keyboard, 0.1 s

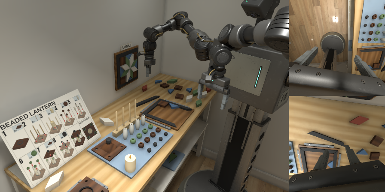R 46 576 1429, 0 100 0, 24 0 97, 49. L 305 446 805, 0 100 0, -64 0 77, 110. Base. Camera 779, 1 47 88, 100 -3 0

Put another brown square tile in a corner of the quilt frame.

R> d1 B 0 0 -3.3
